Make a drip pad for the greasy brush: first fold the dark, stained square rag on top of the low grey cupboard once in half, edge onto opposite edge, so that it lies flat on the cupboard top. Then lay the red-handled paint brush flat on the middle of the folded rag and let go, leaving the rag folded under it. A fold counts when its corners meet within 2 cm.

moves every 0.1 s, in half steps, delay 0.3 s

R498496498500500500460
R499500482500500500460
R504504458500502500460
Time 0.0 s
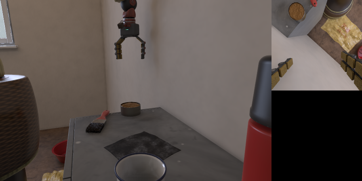C512 R494511496500600500412500548132e414390451

R508512425500506500500
R512516399500508500460
R513522379500510500460
R517522371500510500460
R517524367500512500460
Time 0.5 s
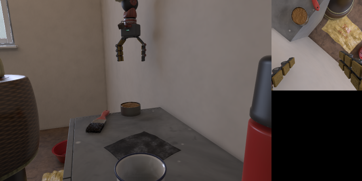C512 R496513484500600500414500551116e415388446

R519522367498512498460
R517524367498512498460
R517524367498512500460
R517524367498512500460
R517526367498512500500
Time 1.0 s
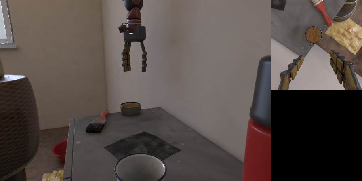C512 R500519454500600501419500558074e417388434

R517524367498512498500
R517524365498512498500
R519522367498512498500
R519524367498512500500
R519524367498512500500
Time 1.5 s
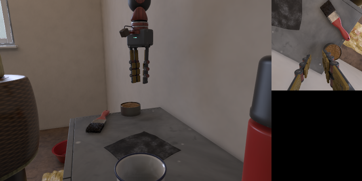C512 R505527417500600501426500567030e423392417

R519524365498512500500
R519524367498512498500
R519526367498512498500
R519534371498510498500
R517546375498510500500
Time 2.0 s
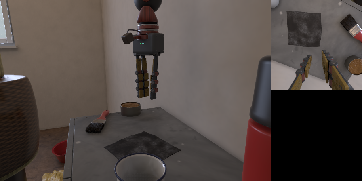C512 R510534384500600501433499574030e430399401

R514564393
R511578417498504498500
R507578448
R503564474
R501538490
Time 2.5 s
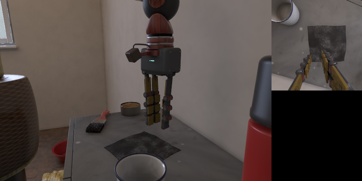C512 R514548355499600501439499579030e437413385

R498516498
R498500500
hold
R498496500500500500500
hold
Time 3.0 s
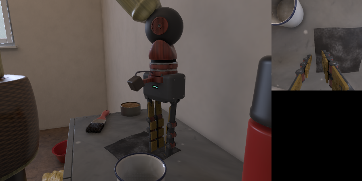C512 R514558352500600500439500579030e440420382

R498498500
R498500504500492500500
R498504506500486500500
R498506508
R498506506
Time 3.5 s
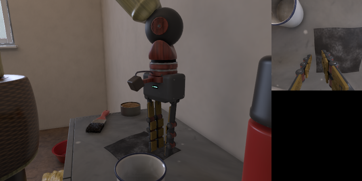C512 R514558352500600500439500579030e440420382

R496506506
R496506506
R496506508
R498504508
R496506508
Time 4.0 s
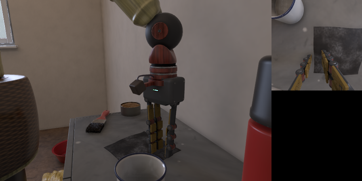C512 R514560354500600500434500575030e441421383

R498506506
R496508504
R498506502
R498508500
R498496500
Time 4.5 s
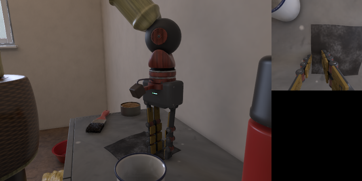C512 R515562356500600500434500575030e442422383

R496496500
hold
hold
hold
hold
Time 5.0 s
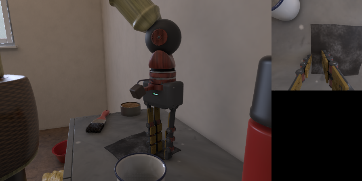C512 R515563356500600500434500575030e442422383

R498500500
R498502500500500500490
R496502500500500500490
R496504500500500500490
R494504502
R494506502
R492506502500500500490
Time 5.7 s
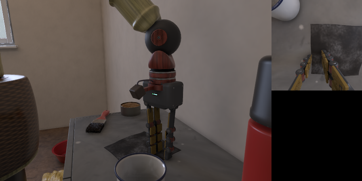C512 R515563356500600500434500575030e442422383

R494506502500500500490
R494506502502500500490
R494506502502500502490
hold
R494506500500500500492
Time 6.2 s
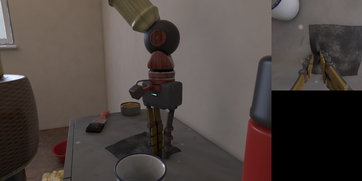C512 R514563356501600500434500575020e442422384

R494504500500500500495
hold
hold
hold
hold
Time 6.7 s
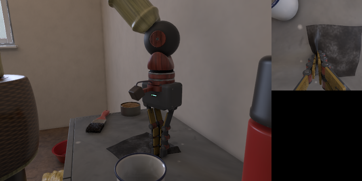C512 R514563356500600500434500575002e442423384

R490482505485500489500
R483462511471500476500
R477452519464498468500
R475456521466498470500
R479468521468500472500
R483476519473500475500
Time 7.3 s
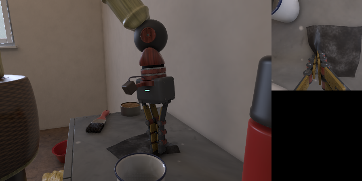C512 R512558358513598485435520574002e436412390

R483480519473500475500
R481482519473500475500
R477484521471500474500
R475486523468500472500
R473490525466500470500
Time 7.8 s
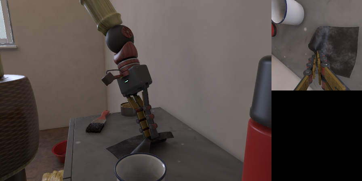C512 R508553364533586462443550565002e421411403

R473494525464500468500
R473498525464500468500
R475502525473500473500
R479504523
R481504517
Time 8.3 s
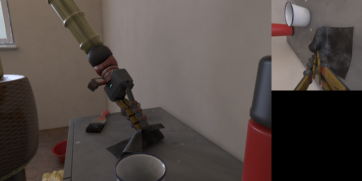C512 R502551370552562441459579546002e402426414

R481508515
R481514515
R485520513500500500528
R488516509
hold
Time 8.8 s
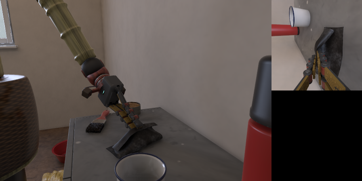C512 R497554375556555437464584541002e402428418

Re570468504
hold
hold
R496506498
hold
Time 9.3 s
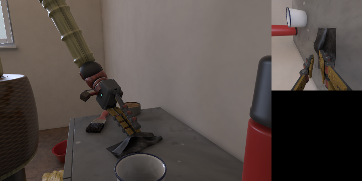C512 R496555376556554437464584541024e411425419

hold
hold
hold
hold
hold
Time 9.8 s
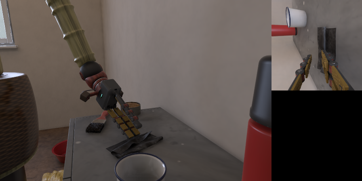C512 R496556376556555437464584541030e411425419

R496494500
R494494498
R496494498
hold
hold
R492494506
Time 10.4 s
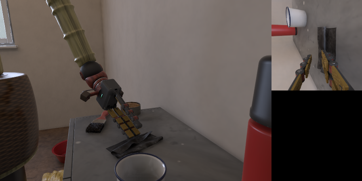C512 R496556376555555437464584541030e411425418

R485492515
R475488525
R470484530500500502500
R468476534503496510500
R472470540507490522503
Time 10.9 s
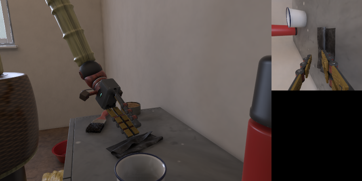C512 R495555378556555437464584541030e409423420

R467464552512484537500
R460462566517478549511
R454462583521472553500
R451468591523470553521
R451478593523470551500
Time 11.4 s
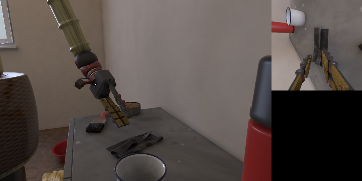C512 R487549389549567445446573542030e404407422

R453488593525468547519
R456498583524470541500
R462502572522474535500
R463506564522476531500
R467510558524476529500
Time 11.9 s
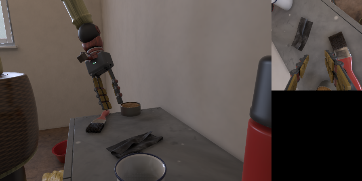C512 R475544412527592470413536533056e409387425

R473514548523476525500
R476516541523476523500
R480518537519480519500
R484520533515486513500
R487514521510492507500
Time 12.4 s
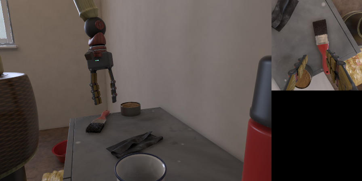C512 R468546426508599491402509518056e419384426

R492506508
hold
hold
hold
R511496479500504500460
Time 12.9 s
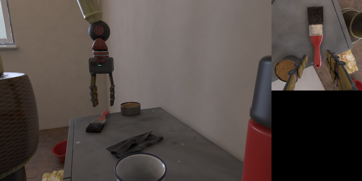C512 R465550432500600500400500509056e422386426

R526492455500508500460
R544490427500516500460
R553490409500520500500
R563490398498522498500
R564492392498522498460
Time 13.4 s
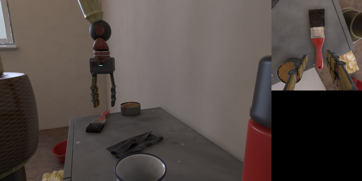C512 R469550426500600501401500513056e424387421

R566494390498522498460
R568498388498522500500
R568502388498522500500
R568504390498522498500
R563506398498520498500
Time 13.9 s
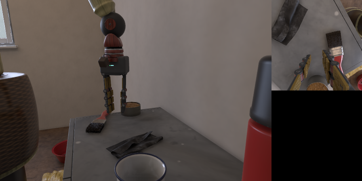C512 R485549400500600501405500532026e430392405

R553506411498516498500
R540504430498510498500
R529500450
R515498473
hold
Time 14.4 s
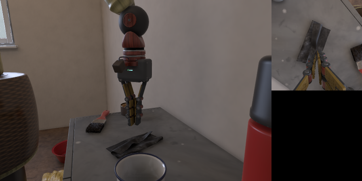C512 R500551375499600501412499547004e436402392

hold
hold
R502506492498500496500
R503516482496500494500
R503528480496500492500
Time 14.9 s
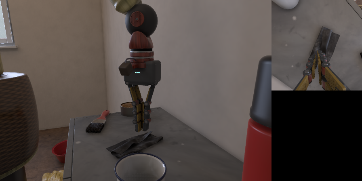C512 R503551370500600500412500547004e437403391

R503532484495500490500
R500530492496500492500
R496524496498500494500
R492514500
R486508501
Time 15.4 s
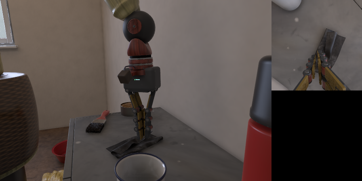C512 R504557366506600497412506547004e438406389

R478502505500494498500
R468500508500488498500
R462498508500484500500
R458498506500482500500
R456498504500480500500
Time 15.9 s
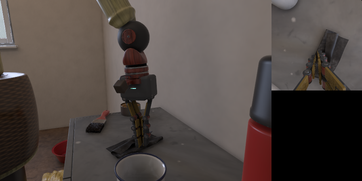C512 R502561367508600496411509545004e438406389

R454498505500480500500
R454498505500480500500
R456498504500480500500
R456496506500482502500
R460492508500484504500
